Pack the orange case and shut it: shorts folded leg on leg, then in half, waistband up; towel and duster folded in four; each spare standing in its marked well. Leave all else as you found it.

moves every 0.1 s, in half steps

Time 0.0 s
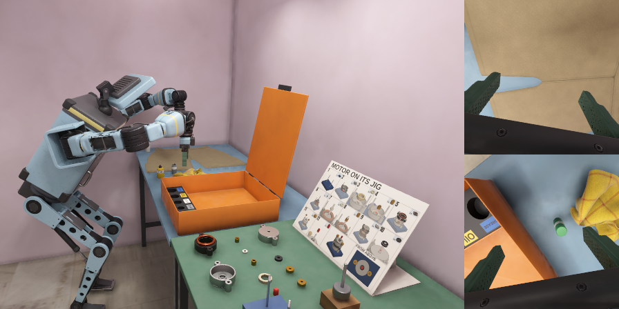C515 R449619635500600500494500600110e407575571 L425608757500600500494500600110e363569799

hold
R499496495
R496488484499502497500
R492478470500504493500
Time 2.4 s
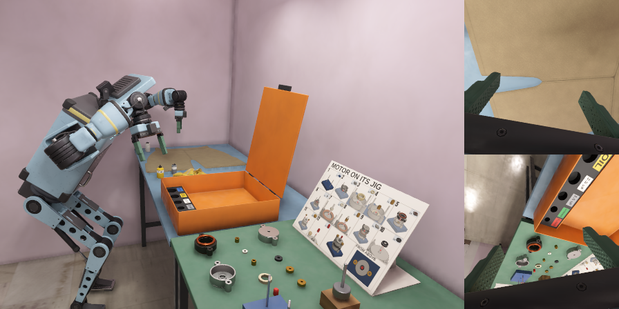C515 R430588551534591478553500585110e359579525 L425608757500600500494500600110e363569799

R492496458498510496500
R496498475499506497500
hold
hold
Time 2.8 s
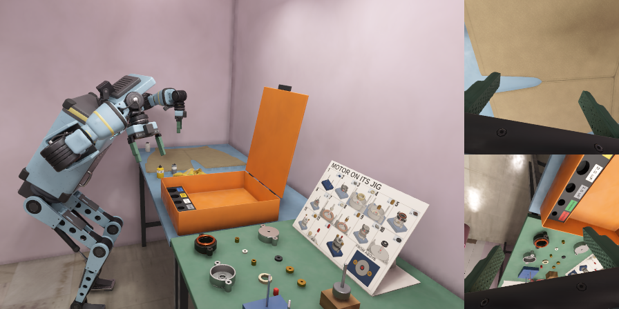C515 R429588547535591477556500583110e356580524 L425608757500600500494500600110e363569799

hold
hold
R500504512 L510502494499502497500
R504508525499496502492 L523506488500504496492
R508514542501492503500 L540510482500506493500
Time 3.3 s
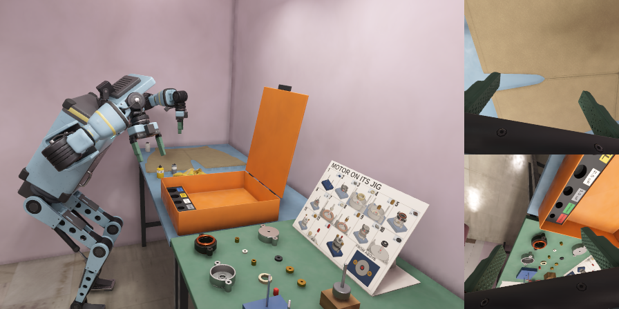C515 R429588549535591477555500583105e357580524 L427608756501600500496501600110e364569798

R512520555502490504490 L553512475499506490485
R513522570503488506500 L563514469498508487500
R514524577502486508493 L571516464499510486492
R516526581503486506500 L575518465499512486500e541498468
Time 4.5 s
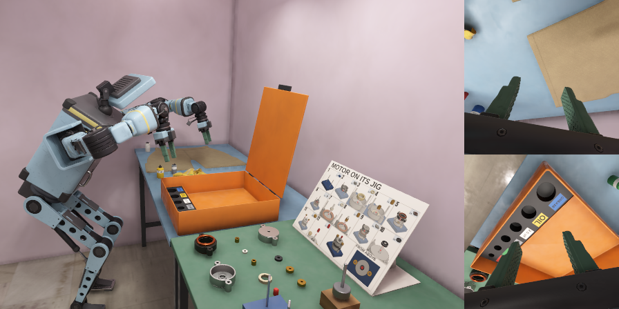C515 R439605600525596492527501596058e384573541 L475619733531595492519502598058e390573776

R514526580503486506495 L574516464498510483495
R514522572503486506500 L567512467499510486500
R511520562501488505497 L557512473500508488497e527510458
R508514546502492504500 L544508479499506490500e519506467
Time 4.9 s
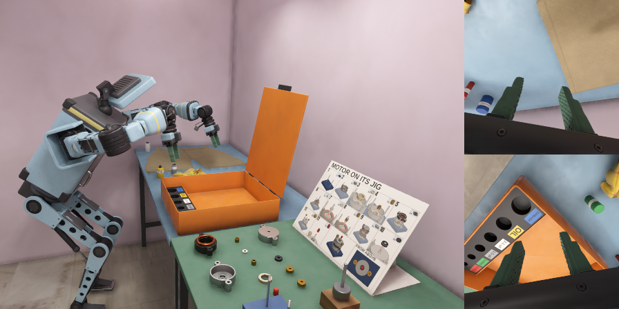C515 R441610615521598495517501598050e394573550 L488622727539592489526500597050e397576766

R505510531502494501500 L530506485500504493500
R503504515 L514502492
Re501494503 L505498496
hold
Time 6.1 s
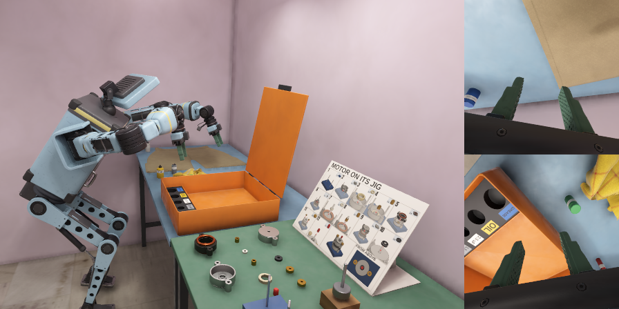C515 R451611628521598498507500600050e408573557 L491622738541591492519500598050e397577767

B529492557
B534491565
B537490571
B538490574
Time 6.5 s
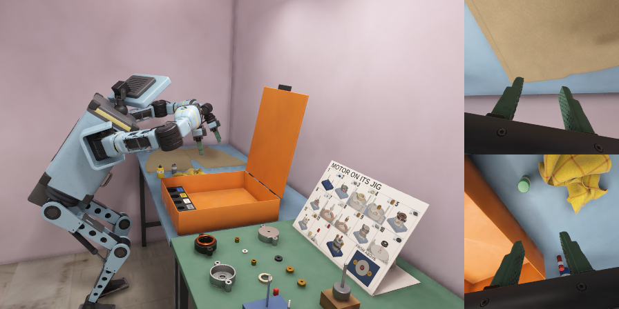C515 R470611654521598502487500599050e440573576 L488623771542591501499500600050e390577780

B539490577
B539490577
B538491575
B536491570
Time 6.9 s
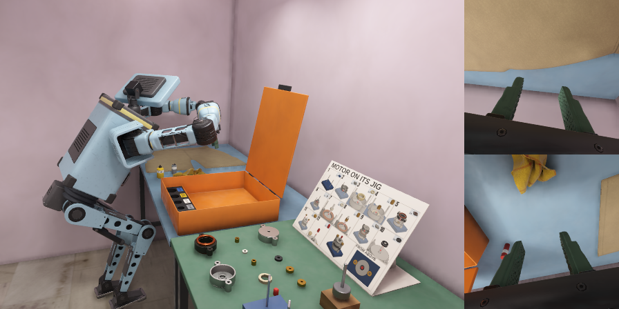C515 R485611689520598507465500594050e474573606 L476623807541591510476500597050e379577793

B533491564
B529492556
B523493546
B517495535
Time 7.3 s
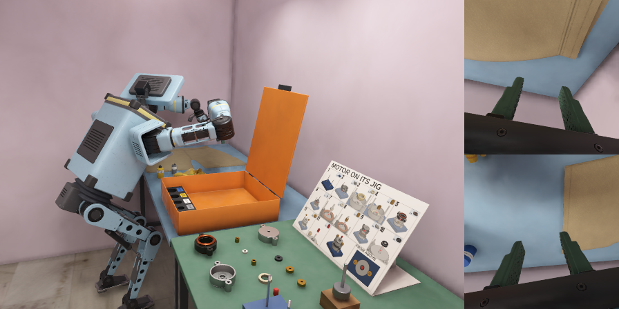C515 R491611715519598510451501587050e495573633 L464623830539591516461500592050e369577801

B511497523
B506498511
hold
hold
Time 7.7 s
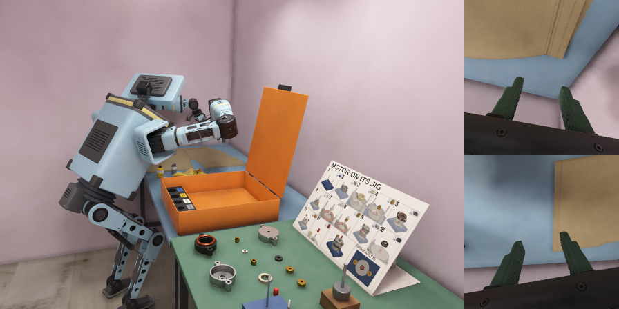C515 R492611720518598511448501586050e499573640 L461623833538591518459500591050e366577803

hold
hold
hold
hold
hold
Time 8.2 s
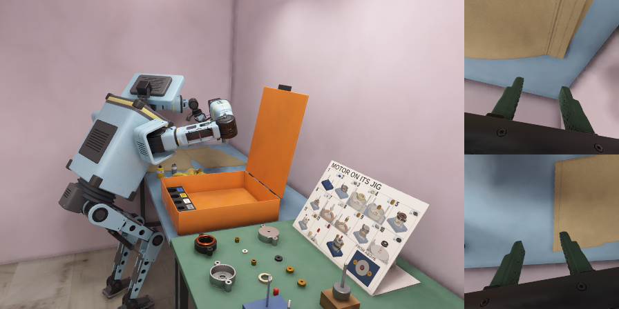C515 R492611720518598511448500586050e499573640 L461623833538591518459500591050e366577803

R508502509
R519506520 L501502503
R531512531501500498500 L501504505
R542516540502500497500 L501506505
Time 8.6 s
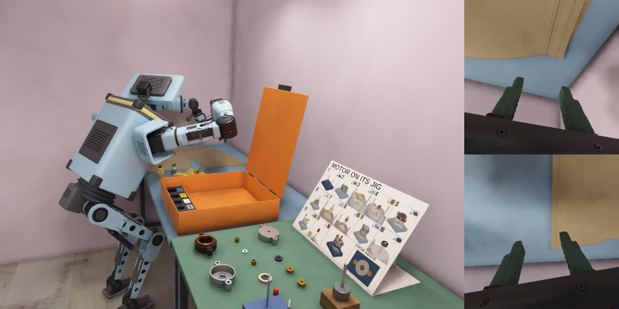C515 R495612723519598511448500586050e499574643 L461623834538591518459500591050e366577803

R548522548 L504508505
R552528550502500497500 L504514505
R552534550e496510535 L503518506
R550534549502500497500 L503522506500502500500
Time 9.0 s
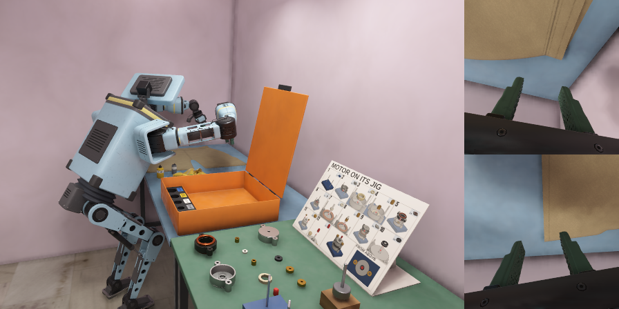C515 R506618734521597512448501586050e499577651 L461626835538591518459500591050e367579803

R547536547503500495500 L506524506
R544542544 L507526504
R542544540505502496500 L507528504
R538546538 L506532506
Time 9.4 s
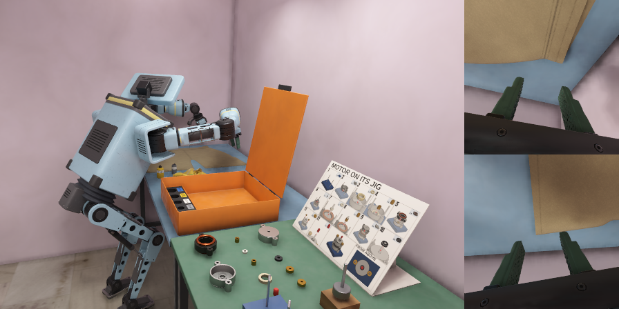C515 R516627744523596514449500586050e497581660 L463631836538591517459500591050e369582802

R537546535502500497500 L504532505
R535548531502500497500 L507534504
R532554530 L508540502
R529558526e490524526 L508544502
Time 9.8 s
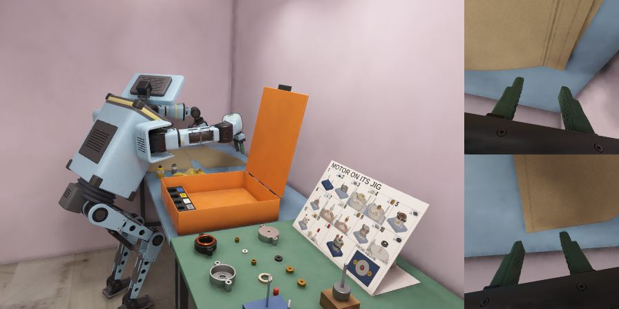C515 R523637751524596515449500586050e495587667 L464639837538591517459500591050e371586802

R525558521 L508548502
R518552517 L505546503e507516495
R512542511 L503536502
R508528507 L503522502
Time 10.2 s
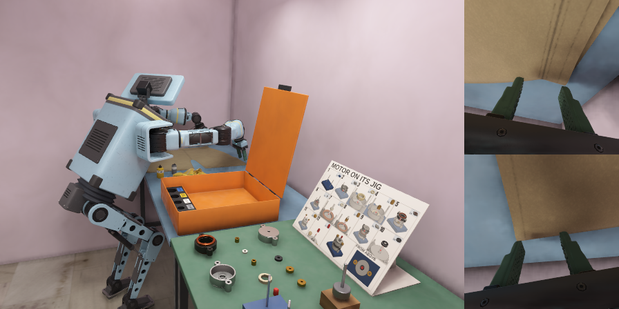C515 R528648755525596515449500586050e493592672 L465648838538591517459500591050e373590801

R502514504 L503514499
R502504501
hold
hold
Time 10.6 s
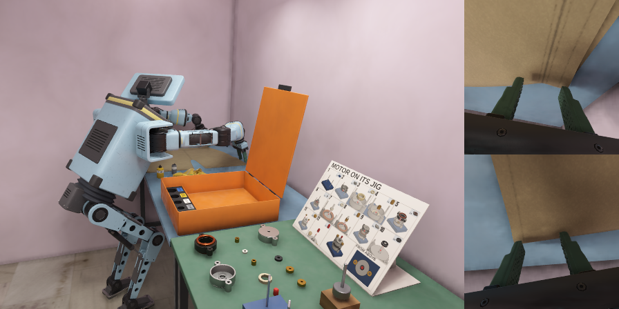C515 R528650755525596515449500586050e493594673 L466650838538591517459500591050e373592801

R500502500
R500508500 L500506500
R500514500 L500514500
R500516500 L500518500
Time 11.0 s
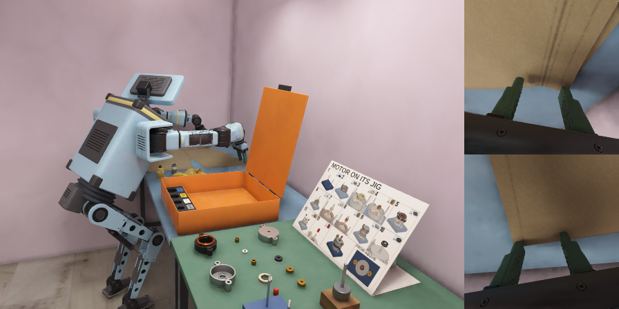C515 R528652755525596515449500586050e493594673 L466652837538591517459500591050e373592801

R500516500 L500516500
R500514500 L500514500
R500514500 L500514500
R500512500 L500512500
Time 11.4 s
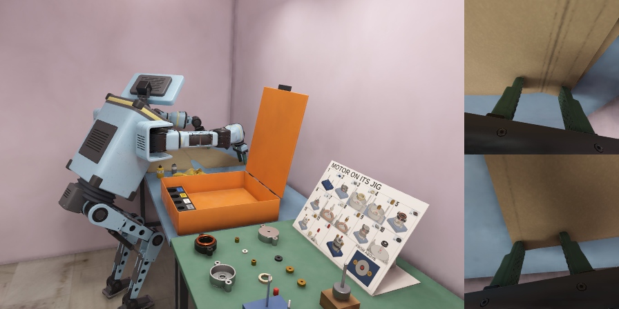C515 R528654755525596515449500586050e493596673 L466655837538591517459500591050e374594800

R500514500 L500510500
R500512500 L500510500
R500510500 L500510500
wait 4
R500508500
hold
hold
R500510500
hold
R500508500500498500494 L500510500497500501494
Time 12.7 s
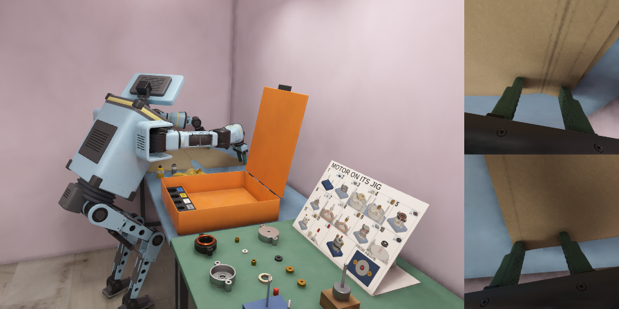C515 R528654755525596515449500586050e493596673 L466655837539590518459499591050e374594801

hold
R500510500
hold
R500510500499500502495 L500508500499500502495
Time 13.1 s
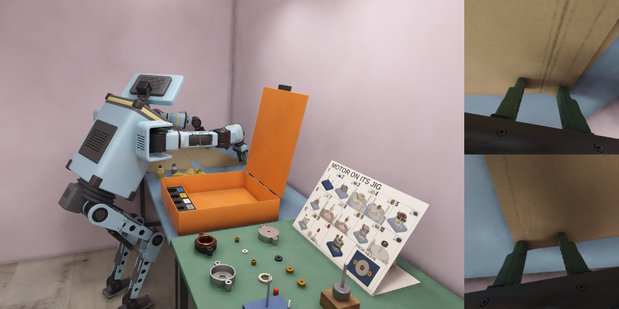C515 R528654756525595516448499586040e493596673 L465655838539590517459500591040e374595800

hold
R501510498497500501494 L500510500500500500494
hold
R501508498500502500494 L501510498497500501495
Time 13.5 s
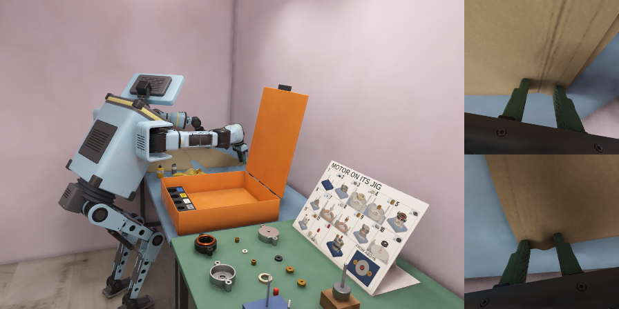C515 R528654756525596515448500586030e493596673 L465655838539590518459499591030e373595801

hold
R503510499500500500495 L501508498499500502494
hold
R503510499497500501494 L500510500499500502494
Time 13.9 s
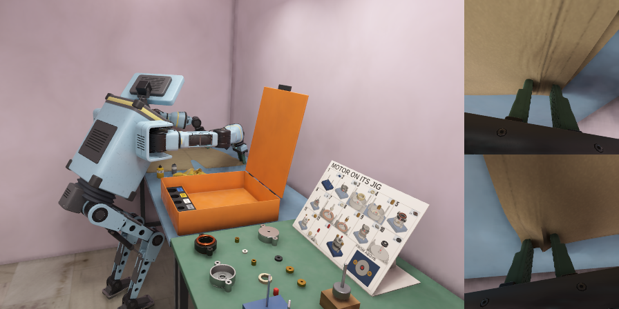C515 R528654756525595516449499586020e493596673 L466655837539590518459499591021e374595800

hold
R504510498499500502494 L499510502497500501493
R502510497500500500500
R502510497498500499494 L499510502499500502495
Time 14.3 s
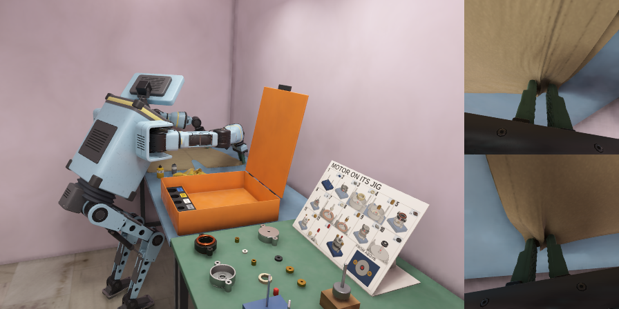C515 R528654756525595516448499586011e493596673 L466655837539591517460500591012e374595800

hold
R504510498497500501496 L499510502500500500495
hold
hold
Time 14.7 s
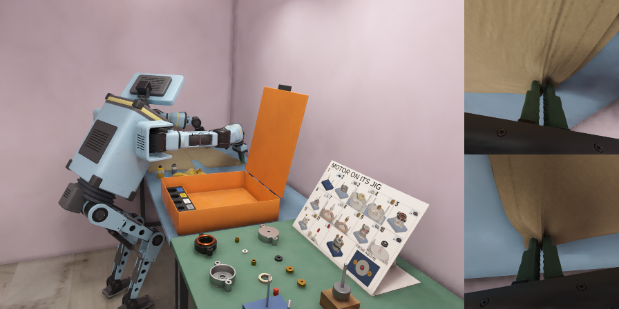C515 R527654756525596516448499586007e493596673 L466655837540590517460500592007e373595801

hold
hold
hold
L498508503
hold
L498510503
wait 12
L498508503
hold
L498510503
hold
hold
hold
hold
hold
hold
hold
hold
hold
L498508503
hold
L498510503
hold
hold
hold
hold
hold
hold
hold
hold
hold
L498508503
hold
L498510503
hold
hold
hold
hold
hold
hold
hold
hold
L498508503
hold
hold
R505504496498502499500 L498502503
R503496495 L498492503501500503500
R501484494499502497500 L496482502
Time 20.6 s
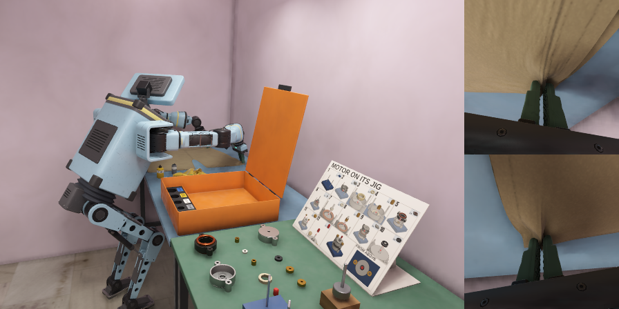C515 R527654756525596515449500586006e493596673 L466654837539591517460500592007e373594801

R500470493 L496470502501498503500
R493462492500502496500 L494468503
R488458493501502494500 L495470501
R484458491503502495500 L494472503502498501500
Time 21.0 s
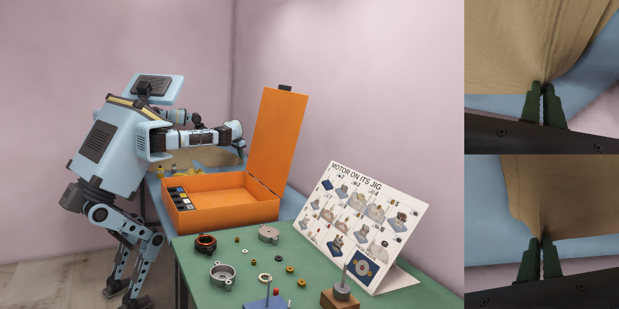C515 R525646755528594516450500586006e494592670 L465648837538591517459500591007e373591801

R481460489503502495500 L494474503502496501500
R478460490501502494500 L493478500501496498500
R474460490501504494500e504470484 L493480500
R471462490504504493500e505474482 L492482502
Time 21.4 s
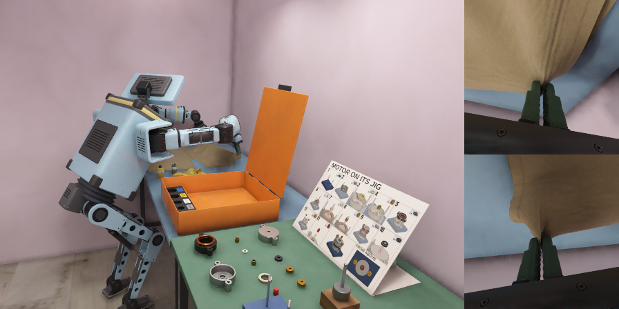C515 R520637753533593518452500587006e496588666 L464643836539591518458500591007e370589802

R472466489503502495500e504478484 L493482500500496500500
R470470488503502495500e503482486 L491484500
R469470489503502495500 L491484500503498499500
R469472489503502495500 L491486500503498499500
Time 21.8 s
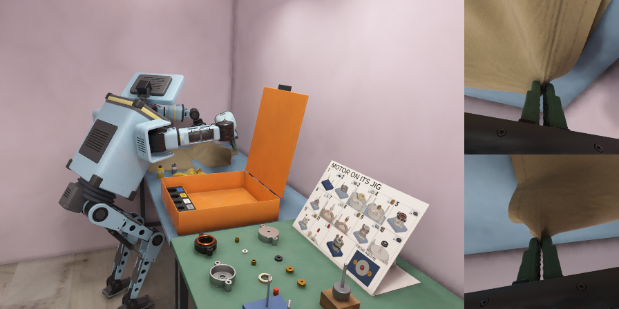C515 R513631750537591520453500588006e497583662 L462640836539590519456499590007e368586803

R469474489501502494500 L493488496500498500500
R467474490501502494500 L493488496500496500500
R465474489503502495500 L490488497
R464474486503500495500 L489488499501498498500
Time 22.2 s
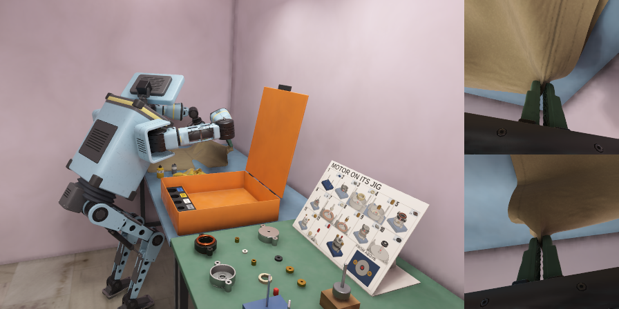C515 R506625748541589521454500589006e497581660 L460637835538590520454499589006e366585804

R464476486503500495500 L490488497501498498500
R461478487503502495500 L491490495500496500500
R461480487501502494500 L490492497500496500500
R463484488501502494500e497480498 L490494497
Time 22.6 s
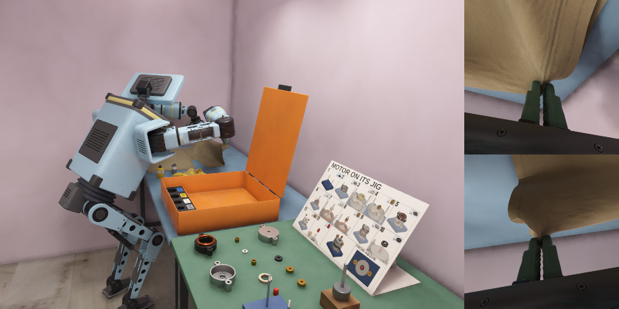C515 R499621745545586523455500589006e497578659 L459635834538590521453499588006e363583805

R467488490502502497500e498484496 L490496497e487490502
R475490491 L492496498500498500500
R483492493501500498500 L497494498
hold
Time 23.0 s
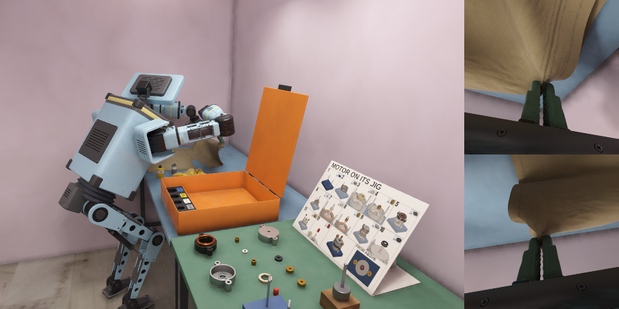C515 R493619743547585524455500589006e497576659 L457634834538590522452500588006e361582806

R497500501
hold
hold
hold
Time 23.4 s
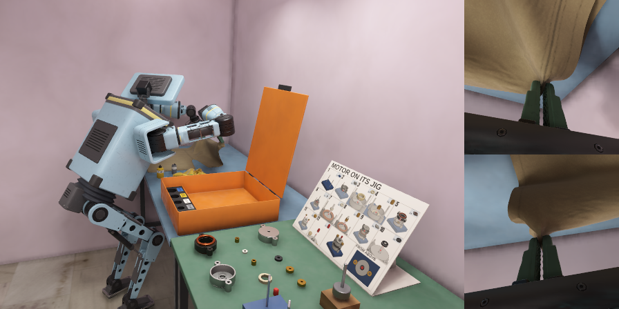C515 R493619743547585523455500589006e497576659 L457634834538590522452500588006e361582806

hold
hold
B498501500
B492504500
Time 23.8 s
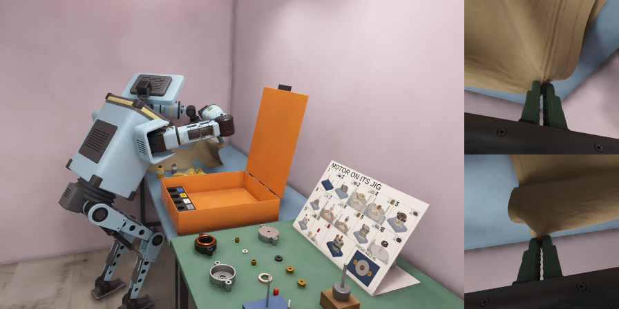C515 R493619743547585523455500589006e496576659 L457635834538590522452500588006e361582806

B481508500
B470512500
L494494499501500498500 B460517500
B452520500
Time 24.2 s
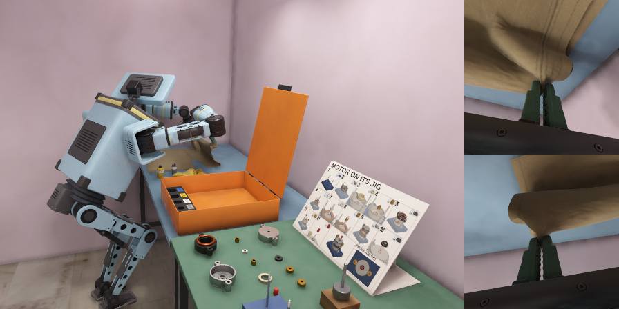C515 R479619737547585523455500589006e485576654 L443634828539590522452500588006e349582801

B445523500
B441525500
B440525500
L498500499 B441525501
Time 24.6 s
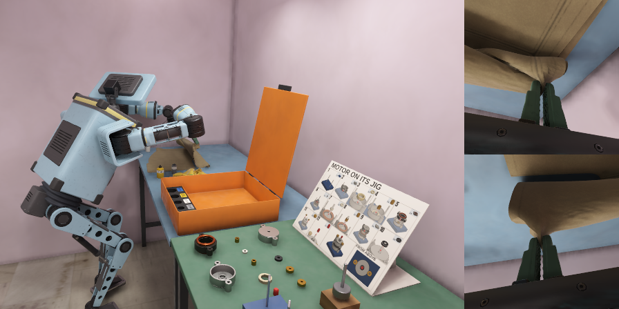C515 R452618728547585524455500589006e459576645 L416634819539590522452500588006e324582792

B444524501
B449522500
B455519500
B463515500
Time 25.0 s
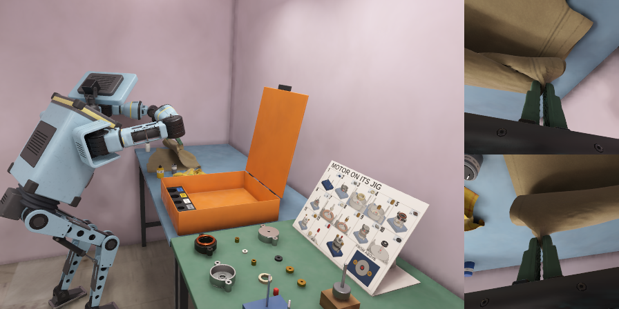C515 R430618720547585524455500589006e436576636 L394634810539589522452500588006e300582783

B473511500
B484506500
hold
hold
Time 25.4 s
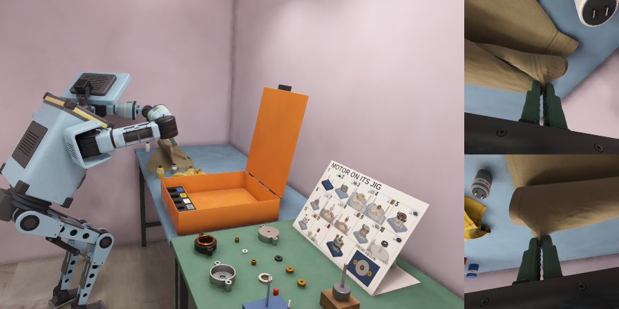C515 R424618717547585524455500589006e428576633 L388634808539589522452500588006e292582780

hold
hold
hold
hold
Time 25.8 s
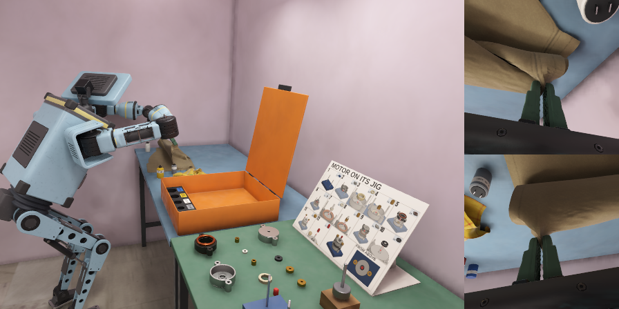C515 R425619717547585524455500589006e429576633 L389634808539590522452500588006e293582780

hold
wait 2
R497500501 L497500501 B500500500
R495500501 L495500501 B501499500
R492500502 L492500502 B502497499
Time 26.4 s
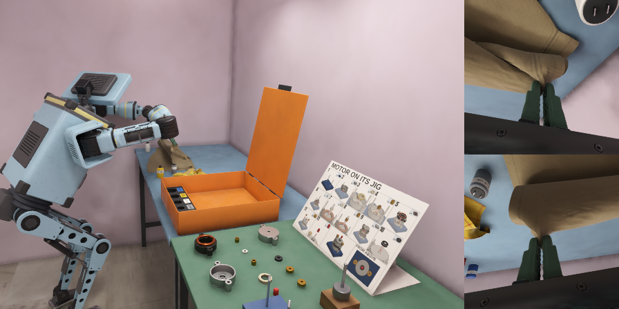C515 R424619718547585524455500589006e429576634 L388634808539590522452500588006e292582780

R492500502 L489500503 B503496498
R489500503 L485500503 B504496498
R484500504500498500500 L481500505500498500500 B505495498
R480500507 L475500507 B506493498
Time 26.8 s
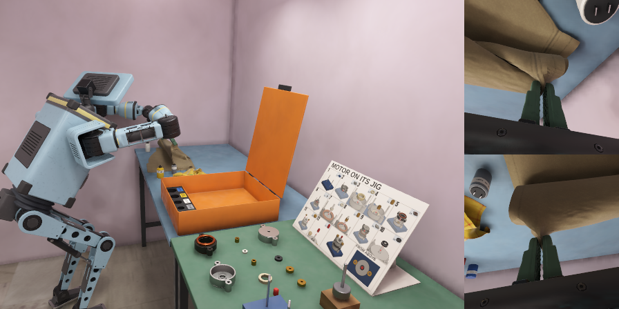C515 R424619718547585524455500589006e431575634 L388635808539590522452500588006e292582781

R478500506 L474500506 B506492497
R475500507 L473498507500498500500 B507492497
R472500509500498500500 L468498507 B508491497
R471500511 L465500510 B509490497
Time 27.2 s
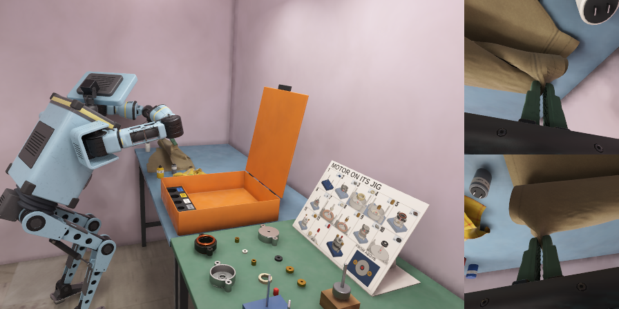C515 R424619718547585524455500589006e434575636 L388634808539589522452500588006e292582782

R469500510 L465502510500498500500 B509489496
R467498509 L463500509 B509489495
R464498511500498500500e489492524 L458500508 B510489495
R464500511e489492524 L457498510500498500500 B510488496
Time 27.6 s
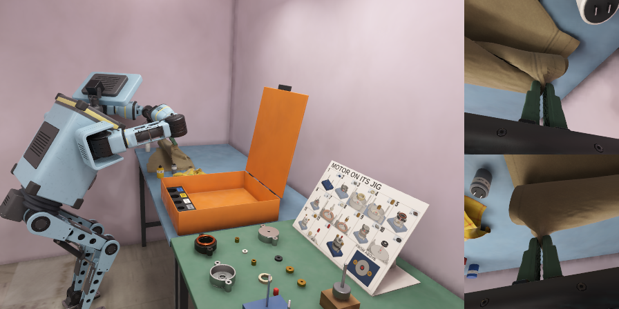C515 R425618717547585524455500590006e438574638 L388634808539589522452500588006e291582784

R464502511500498500500e490494522 L457500510 B510488496
R462500510500498500500e487496527 L456500509499498502500 B511487495
R461498512e488496525 L456500509499498502500 B511487495
R463498513500498500500e484492528 L457500510500498500500 B511487495
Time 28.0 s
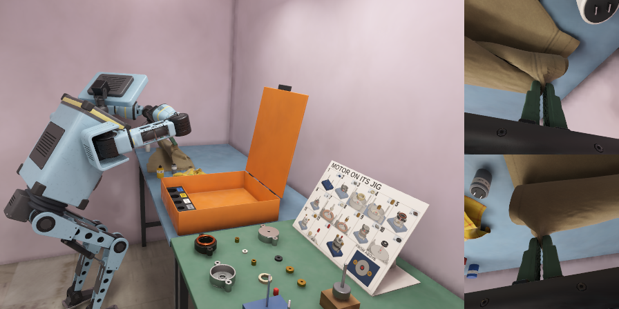C515 R425619717547585523456500590006e443573641 L389634808539590522452500588006e292582784

R464500511 L456500509500498500500e456496500 B511487495
R461500512500498500500 L456500509500498500500 B511487495
R464500511499498502500 L457500510500498500500 B511488496
R464500511499498502500 L457502510 B510488496
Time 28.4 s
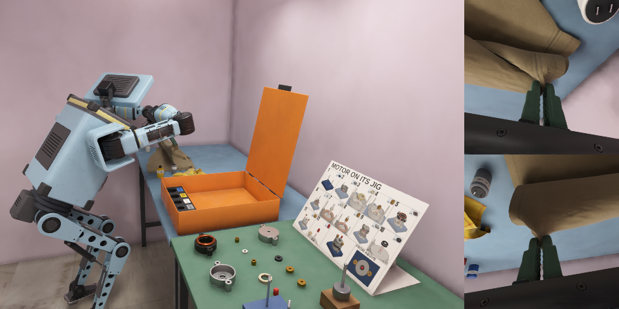C515 R425619717547585523456500590006e447572644 L389634808539589522452500588006e292582783

R464500511500498500500 L459500511500498500500 B510488496
R467500509 L461498508 B509489495
R469500510500498500500 L464498507499498502500 B509490496
R469500510 L466500508499498502500 B509490496
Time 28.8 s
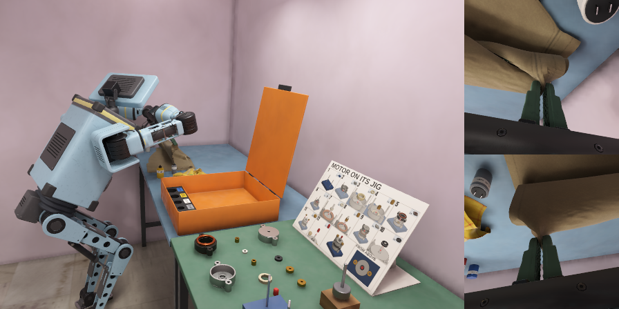C515 R425619717547585523455500590006e450572646 L389634808539590521452500588006e292583782

R472498509500498500500 L467502509500498500500 B508491497
R475500507 L473500507 B507492497
R476498505 L474500506500498500500 B506492497
R480500507500498500500 L476500505 B506493497
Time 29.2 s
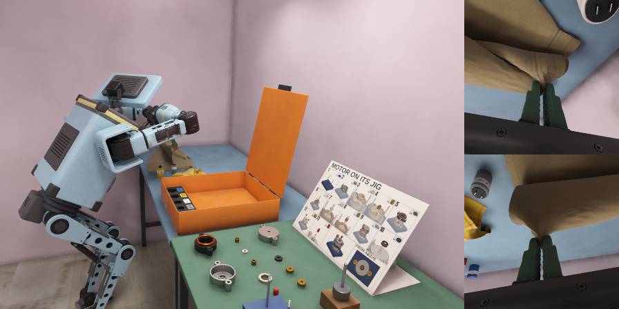C515 R425618717547585523456500590006e452572648 L389635808539590521452500588006e292584781

R485500505 L482500503 B505494498
R488500505 L485500505 B504496499
R489500503 L486500504 B503497499
R490500501 L490500501 B502498499
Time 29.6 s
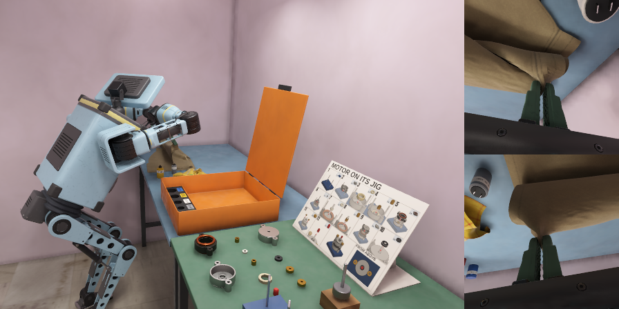C515 R425619717547585524455500589006e453572649 L389634808539590521452500588006e293585780

L495500501
hold
hold
hold
hold
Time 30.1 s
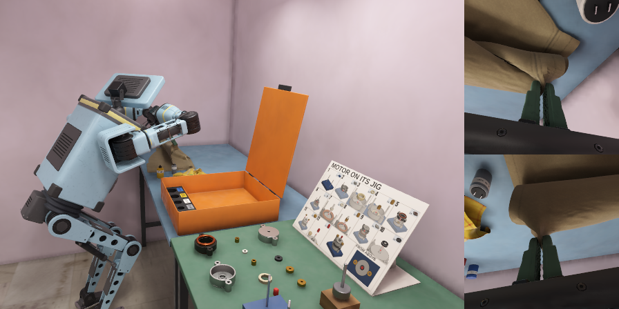C515 R425619717547585524455500589006e453572649 L389634808539590521452500588006e292585780

hold
hold
R503496502e500490496 L503494502
R508490502e500482493 L510488503500498500500
R514484503501498498500e497470489 L518480505
